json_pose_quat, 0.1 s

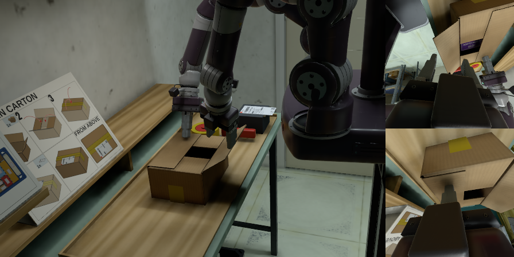R 480 -151 141, 3 42 -91, -100 9 0, 0. L 322 17 218, 9 -40 -91, 88 -40 26, 62. Base. Camera 69 1061 740, 28 -87 -41, -96 -26 -9
{"right": {"position": [0.480, -0.151, 0.141], "rotation": [0.157, -0.658, 0.722, 0.146], "gripper": 0.000}, "left": {"position": [0.322, 0.017, 0.218], "rotation": [0.198, 0.833, 0.513, -0.065], "gripper": 0.062}, "base": [0.000, 0.000, 0.000]}

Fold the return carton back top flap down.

{"right": {"position": [0.479, -0.151, 0.138], "rotation": [0.156, -0.657, 0.722, 0.149]}, "left": {"position": [0.307, 0.026, 0.210], "rotation": [0.222, 0.769, 0.594, -0.073]}}
